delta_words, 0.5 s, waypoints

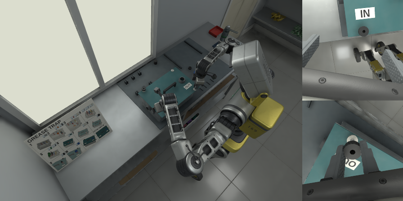R 320 1012 721, 0 100 0, -7 0 -100, 26. L 80 911 490, -5 95 31, 93 -7 37, 110. Base. Camera 1219, 1 86 51, 100 -1 0

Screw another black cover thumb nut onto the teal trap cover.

R right 1 down 21 tipaway 0 close 10 L right 0 B500500500
